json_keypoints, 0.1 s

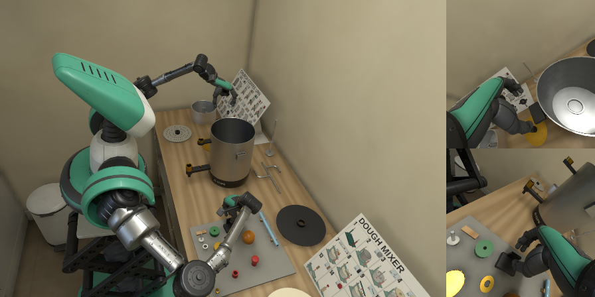R 431 -119 64, 1 -1 -100, -12 99 -1, 23, tips 15 27 124, 24 65 125, 7 66 125, -10 40 66, -22 39 60. L 513 304 325, 1 -6 -100, -100 -5 -1, 66, tips 15 -6 125, 24 -87 125, 6 -87 126, -10 -40 66, -21 -39 60. Base. Camera 140 -808 1034, 25 73 -64, 96 -28 6
{"right": {"points": [430.5, -118.6, 183.7, 433.8, -140.6, 63.8, 428.7, -98.0, 63.5], "thumb": [15.1, 27.5, 124.3], "index": [23.5, 65.0, 124.8], "middle": [6.6, 65.8, 124.8], "ring": [-9.9, 40.0, 66.2], "little": [-21.6, 39.4, 59.7]}, "left": {"points": [511.9, 311.7, 444.3, 470.5, 301.9, 324.1, 556.2, 306.6, 324.9], "thumb": [14.9, -6.3, 124.6], "index": [24.1, -87.0, 125.4], "middle": [5.9, -87.2, 125.6], "ring": [-9.8, -40.3, 66.1], "little": [-21.0, -39.3, 59.6]}, "base": [0.0, 0.0, 0.000]}

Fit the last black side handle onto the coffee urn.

{"right": {"points": [430.7, -118.7, 168.3, 433.6, -137.4, 48.4, 429.3, -101.2, 48.2], "thumb": [15.1, 31.5, 124.3], "index": [23.6, 62.7, 125.0], "middle": [6.6, 61.8, 124.8], "ring": [-10.0, 40.7, 65.6], "little": [-21.6, 39.5, 59.4]}, "left": {"points": [512.0, 311.7, 444.2, 470.5, 301.9, 324.1, 556.4, 306.6, 324.9], "thumb": [14.9, -6.6, 124.6], "index": [24.1, -87.3, 125.4], "middle": [5.9, -87.4, 125.6], "ring": [-9.9, -40.4, 66.2], "little": [-21.4, -39.3, 58.9]}}
